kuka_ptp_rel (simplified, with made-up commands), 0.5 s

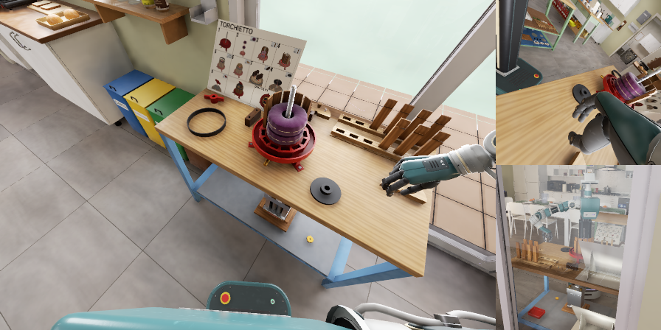R joints 4 72 2 89 109 -92 -86, 403 -410 87, 3 2 -100, 5 100 2, 25, tips 15 27 124, 24 67 125, 6 67 125, -10 40 66, -21 39 59. Torso joints 622. Base. Camera 124 -1 573, 58 4 -81, 6 -100 0

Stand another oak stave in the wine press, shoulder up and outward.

PTP_REL {A1 -1.13, A2 8.46, A3 5.45, A4 4.89, A5 -6.15, A6 19.48, A7 43.71}
SET_torso({t1 -1.0})
